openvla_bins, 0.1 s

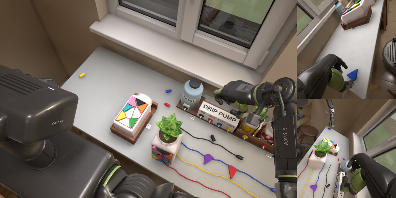R 248 31 758, 0 51 86, -68 -63 37, 17, tips 17 24 107, 17 70 108, 6 44 74, -10 40 66, -21 39 59. L -459 -5 1159, 0 52 86, -96 25 -15, 26, tips 15 -18 125, 15 -75 126, 7 -44 74, -10 -40 66, -22 -39 59. Base. Camera 1032, 0 -51 -86

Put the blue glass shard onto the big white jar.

128 128 128 128 128 128 47 128 128 128 128 128 128 128 128 128 128 128 128 128 128 128 127 129 129 128 128 128 70 128 128 128 128 128 128 128 128 128 128 128 128 128 128 128 128 128 128
